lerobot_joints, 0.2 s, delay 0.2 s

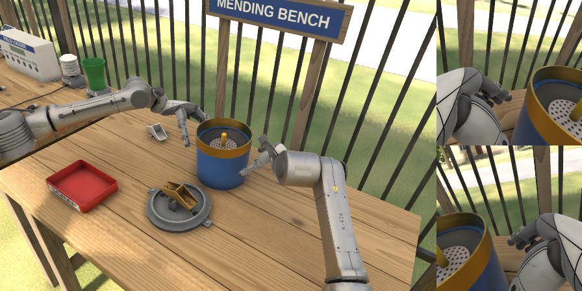R joints 51 52 -25 80 -109 55 -126, 774 -207 94, 17 70 -69, 97 -25 -1, 100, tips 9 -5 134, 25 109 136, 6 113 135, -11 113 131. L joints 78 34 -57 68 93 -46 43, 824 -14 95, -19 -67 -72, -97 26 2, 100, tips 9 6 134, 25 -106 137, 7 -113 136, -11 -113 131. Torso joints 510. Base. Camera 107 -357 640, 75 29 -59, 40 -92 5
{"right_j1.pos": 51.1, "right_j2.pos": 52.1, "right_j3.pos": -25.2, "right_j4.pos": 80.1, "right_j5.pos": -108.6, "right_j6.pos": 55.3, "right_j7.pos": -126.5, "right_grip.pos": 97, "right_thumb_x.pos": 9.4, "right_thumb_y.pos": -5.5, "right_thumb_z.pos": 134.4, "right_index_x.pos": 25.0, "right_index_y.pos": 109.5, "right_index_z.pos": 135.8, "right_middle_x.pos": 6.3, "right_middle_y.pos": 112.7, "right_middle_z.pos": 134.9, "right_ring_x.pos": -11.4, "right_ring_y.pos": 113.1, "right_ring_z.pos": 131.3, "left_j1.pos": 78.0, "left_j2.pos": 34.3, "left_j3.pos": -57.2, "left_j4.pos": 67.7, "left_j5.pos": 92.9, "left_j6.pos": -46.2, "left_j7.pos": 42.6, "left_grip.pos": 96, "left_thumb_x.pos": 9.3, "left_thumb_y.pos": 6.3, "left_thumb_z.pos": 134.2, "left_index_x.pos": 25.3, "left_index_y.pos": -106.4, "left_index_z.pos": 136.7, "left_middle_x.pos": 6.5, "left_middle_y.pos": -112.7, "left_middle_z.pos": 135.6, "left_ring_x.pos": -11.3, "left_ring_y.pos": -113.2, "left_ring_z.pos": 131.3, "t1.pos": 510.2, "forward.pos": 0.0, "left.pos": 0.0, "turn_left.pos": 0.0}

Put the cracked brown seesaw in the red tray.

{"right_j1.pos": 51.1, "right_j2.pos": 52.1, "right_j3.pos": -25.2, "right_j4.pos": 80.2, "right_j5.pos": -108.7, "right_j6.pos": 55.4, "right_j7.pos": -126.4, "right_grip.pos": 100, "right_thumb_x.pos": 9.1, "right_thumb_y.pos": -9.2, "right_thumb_z.pos": 133.4, "right_index_x.pos": 25.1, "right_index_y.pos": 112.7, "right_index_z.pos": 134.8, "right_middle_x.pos": 6.5, "right_middle_y.pos": 112.7, "right_middle_z.pos": 135.4, "right_ring_x.pos": -11.4, "right_ring_y.pos": 113.0, "right_ring_z.pos": 131.4, "left_j1.pos": 77.9, "left_j2.pos": 37.3, "left_j3.pos": -57.9, "left_j4.pos": 70.4, "left_j5.pos": 91.2, "left_j6.pos": -47.7, "left_j7.pos": 43.0, "left_grip.pos": 85, "left_thumb_x.pos": 10.6, "left_thumb_y.pos": -0.9, "left_thumb_z.pos": 133.7, "left_index_x.pos": 24.7, "left_index_y.pos": -103.1, "left_index_z.pos": 135.4, "left_middle_x.pos": 6.5, "left_middle_y.pos": -102.9, "left_middle_z.pos": 135.6, "left_ring_x.pos": -11.3, "left_ring_y.pos": -103.8, "left_ring_z.pos": 131.3, "t1.pos": 510.3, "forward.pos": 0.1, "left.pos": 0.0, "turn_left.pos": 0.0}
